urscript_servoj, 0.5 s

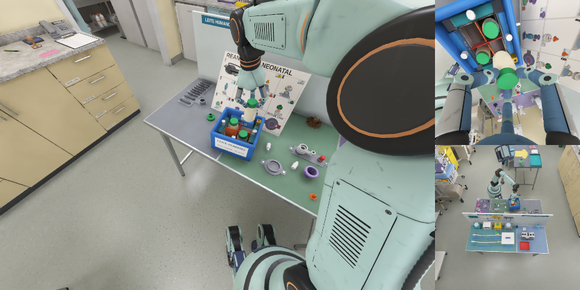R joints -13 14 80 -17 76 91, 501 51 230, 6 -23 -97, 27 -93 24, 33, tips 0 -25 146, 21 12 146, -22 13 146. Torso joints 174. Base. Head -3 55. Camera 51 206 593, 57 -3 -82, -5 -100 0
servoj([-0.2322, 0.2450, 1.3912, -0.2977, 1.3228, 1.5961])
rq_move(195)
set_thumb([0.000, -0.025, 0.146])
set_index([0.021, 0.012, 0.146])
set_middle([-0.022, 0.013, 0.146])
set_torso([0.174])
set_base([0.000, 0.000, 0.0000])
set_head([-0.0498, 0.9577])

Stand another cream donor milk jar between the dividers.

servoj([-0.2052, 0.2842, 1.4832, -0.2757, 1.1882, 1.5991])
rq_move(222)
set_thumb([0.000, -0.009, 0.139])
set_index([0.001, 0.001, 0.135])
set_middle([-0.002, 0.001, 0.136])
